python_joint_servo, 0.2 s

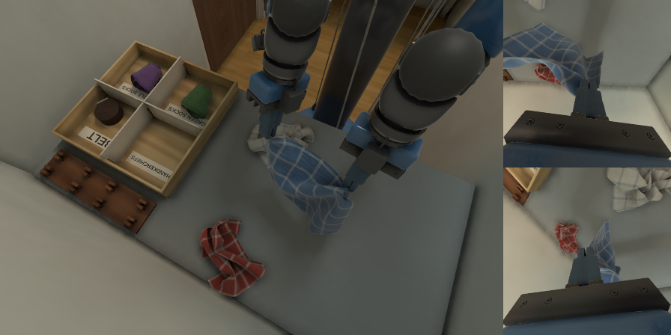R joints -28 3 127 -11 -114 -41, 435 -69 295, 32 -2 -95, -85 44 -30, 2. L joints -18 3 127 -6 -112 9, 458 115 295, 32 0 -95, 10 99 3, 2. Torso joints 787. Base. Camera 665 47 731, -31 -22 -93, -49 87 -4
right.servo_j([-0.491, 0.049, 2.224, -0.186, -1.983, -0.721])
right.gripper.move(0.002)
left.servo_j([-0.314, 0.052, 2.221, -0.104, -1.957, 0.150])
left.gripper.move(0.002)
torso.move(0.787)
base.move(0.000, 0.000, 0.000)

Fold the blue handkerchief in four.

right.servo_j([-0.518, 0.054, 2.224, -0.204, -1.972, -0.805])
right.gripper.move(0.000)
left.servo_j([-0.289, 0.031, 2.256, -0.100, -1.954, 0.154])
left.gripper.move(0.000)
